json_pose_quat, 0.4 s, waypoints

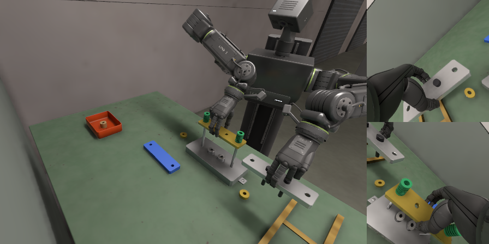R 520 -79 994, 0 0 -100, 96 -29 0, 43, tips 13 10 105, 20 66 106, 5 66 105, -9 36 47, -18 35 43. L 646 120 1010, 0 0 -100, -95 30 0, 43, tips 13 -11 105, 20 -67 105, 6 -67 105, -8 -36 47, -18 -35 42. Camera 1062 68 1368, -74 -40 -54, -51 86 7
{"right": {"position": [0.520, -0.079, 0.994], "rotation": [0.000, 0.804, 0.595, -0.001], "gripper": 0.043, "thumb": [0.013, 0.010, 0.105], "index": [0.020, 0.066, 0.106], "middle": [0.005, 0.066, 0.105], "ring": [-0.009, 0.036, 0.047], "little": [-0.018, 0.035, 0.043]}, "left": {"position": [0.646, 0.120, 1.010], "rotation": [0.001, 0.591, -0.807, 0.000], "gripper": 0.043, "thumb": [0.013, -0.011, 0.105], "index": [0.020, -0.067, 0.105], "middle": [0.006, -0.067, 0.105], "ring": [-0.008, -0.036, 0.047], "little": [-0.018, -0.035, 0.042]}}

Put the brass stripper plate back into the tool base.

{"right": {"position": [0.519, -0.078, 0.985], "rotation": [0.001, 0.805, 0.593, 0.000], "gripper": 0.028, "thumb": [0.016, 0.043, 0.096], "index": [0.019, 0.050, 0.102], "middle": [0.004, 0.049, 0.100], "ring": [-0.009, 0.035, 0.047]}, "left": {"position": [0.644, 0.119, 1.013], "rotation": [0.000, 0.589, -0.808, 0.001], "gripper": 0.029, "thumb": [0.016, -0.046, 0.094], "index": [0.018, -0.048, 0.101], "middle": [0.005, -0.050, 0.100], "little": [-0.018, -0.035, 0.043]}}
